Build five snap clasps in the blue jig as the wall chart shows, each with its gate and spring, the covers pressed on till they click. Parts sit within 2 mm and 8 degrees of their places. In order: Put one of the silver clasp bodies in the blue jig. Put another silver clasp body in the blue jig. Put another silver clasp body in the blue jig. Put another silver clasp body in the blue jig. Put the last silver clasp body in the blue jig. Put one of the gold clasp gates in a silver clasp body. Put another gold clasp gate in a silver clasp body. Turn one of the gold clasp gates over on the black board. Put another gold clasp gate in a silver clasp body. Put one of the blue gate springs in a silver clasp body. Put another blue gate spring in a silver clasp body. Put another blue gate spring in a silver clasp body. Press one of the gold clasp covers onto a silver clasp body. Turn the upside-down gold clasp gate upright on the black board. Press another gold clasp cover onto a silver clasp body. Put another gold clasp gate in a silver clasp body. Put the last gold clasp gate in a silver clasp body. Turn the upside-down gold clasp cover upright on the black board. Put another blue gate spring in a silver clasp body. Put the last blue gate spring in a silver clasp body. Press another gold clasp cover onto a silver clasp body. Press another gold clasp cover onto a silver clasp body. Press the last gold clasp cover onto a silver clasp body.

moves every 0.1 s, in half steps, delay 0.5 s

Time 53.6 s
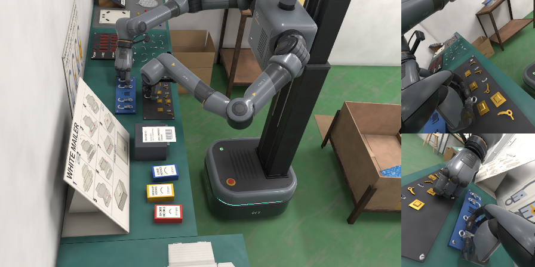C543 R446749590500600501496501400009t517528608i525563609m506544565r487542558e511694673 L476751570500600500519500402005t517470607i525441608m506456574r487460566e555709503

R536474525498510499500e516484565 L486472478m500500497
R566480524497516501500 L465470471500496500500
R594490517497520501500 L443474468500494500500m500500497r500499497
R608498501496520499500 L426486481500492500500
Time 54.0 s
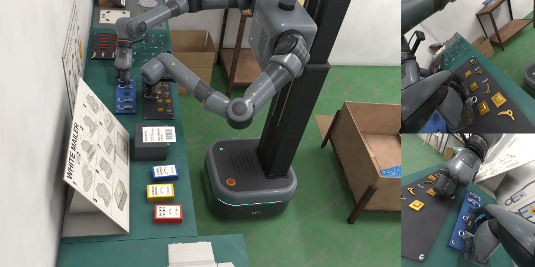C543 R446748590500600501496501400009t517528608i526564609m506544573r487540565e511693673 L476750570500600500519500402004t517469608i525441609m506456570r487460562e555709503

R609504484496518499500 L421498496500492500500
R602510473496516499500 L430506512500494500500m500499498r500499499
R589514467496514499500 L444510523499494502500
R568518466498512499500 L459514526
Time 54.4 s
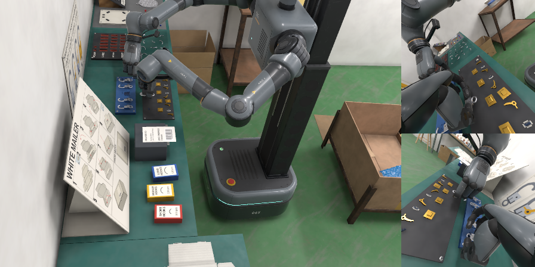C543 R457744594499600500487500401009t517528608i526564609m506544575r487540567e514691685 L471745565500600500521500402004t517469608i525441609m506456567r487460560e553706502

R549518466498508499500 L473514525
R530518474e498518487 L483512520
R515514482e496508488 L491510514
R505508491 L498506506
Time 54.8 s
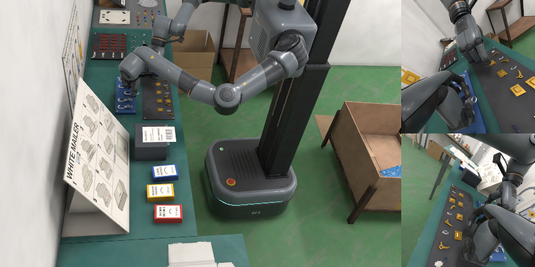C543 R479745591499600497473497404009t517528608i526564609m506544575r487540567e521692697 L455744565501600501526500404005t517469608i525441609m506455564r487458557e543702512

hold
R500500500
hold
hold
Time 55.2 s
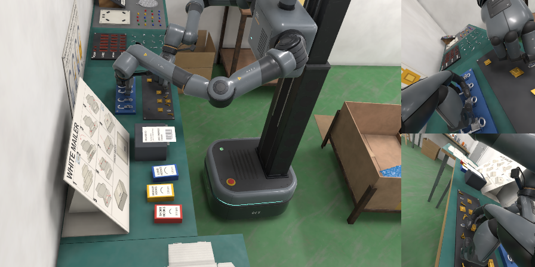C543 R488749585499600497469497405009t517528608i526564609m506544575r487540567e522697696 L450747570500600500527500404005t517469608i525441609m506455564r487458557e538701520

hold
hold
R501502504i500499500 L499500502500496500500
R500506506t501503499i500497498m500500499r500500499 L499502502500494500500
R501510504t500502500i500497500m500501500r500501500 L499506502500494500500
